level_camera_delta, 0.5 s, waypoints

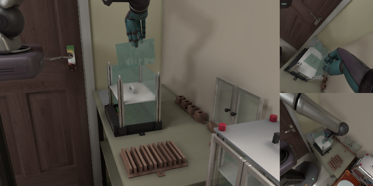R -19 137 880, 12 99 12, -30 -8 95, 1, tips 15 41 124, 22 56 126, 5 56 126, -13 56 122, -28 69 110. Base. Camera 506, 0 35 94, 100 1 0

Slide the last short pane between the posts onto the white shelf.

R500508501500499500499t501506498i500498499m500498499r500500500l500500500 B500500500
